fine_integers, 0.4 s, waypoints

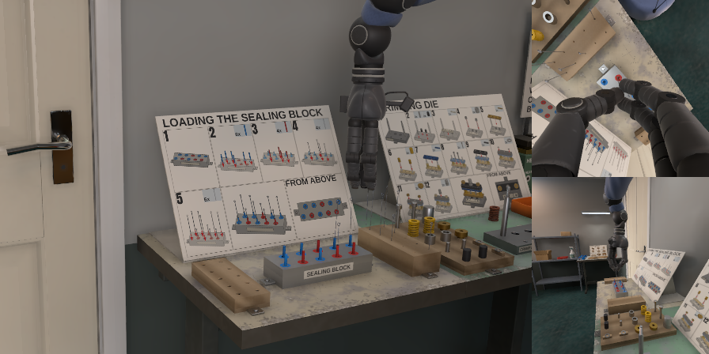R 683 -117 188, -6 8 -99, -23 97 10, 0, tips 0 -6 176, 15 7 178, -15 6 178. Base. Camera 166 1181 559, 47 -84 -26, -87 -50 3
68295,-11691,18770,3675,-30648,-1387,0,0,-600,17576,1517,730,17769,-1517,568,17752,0,0,0

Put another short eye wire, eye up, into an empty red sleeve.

75762,-7497,17424,3668,-30735,-1390,0,0,-62,17365,1517,257,17591,-1517,134,17613,-1,1,2
